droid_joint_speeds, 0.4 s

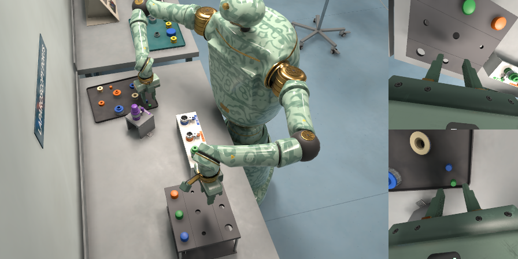R joints 103 64 -119 126 -128 81 -43, 380 -285 60, 0 0 -100, -99 11 0, 37. L joints 110 56 -95 86 134 -116 -124, 538 362 231, 0 0 -100, -23 -97 0, 40. Torso joints 285. Base. Camera 920 810 1254, -38 -52 -76, -80 59 0

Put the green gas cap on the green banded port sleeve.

[-0.02, 0.00, -0.01, -0.02, 0.00, -0.03, -0.02, 0.66, 0.00, 0.00, 0.00, 0.00, 0.00, 0.00, 0.00, 0.64, 0.000, 0.000, 0.000, 0.000]
